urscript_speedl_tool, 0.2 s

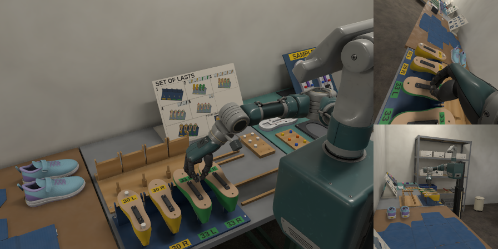R 20 709 814, -1 100 -1, -99 -1 -14, 4, tips 15 37 125, 23 55 126, 6 57 125, -10 43 56, -22 42 51. Base. Camera 880, -1 53 85, 100 3 0

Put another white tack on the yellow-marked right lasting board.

speedl(in_tool([0.169, 0.170, 0.006, 0.01, 0.00, -0.11]), a=5)
rq_move(255)
set_thumb([0.000, 0.000, 0.000])
set_index([0.000, 0.000, 0.000])
set_middle([0.000, 0.000, 0.000])
set_ring([0.000, 0.000, 0.000])
set_little([0.000, 0.000, 0.000])
set_base([0.000, 0.000, 0.00])
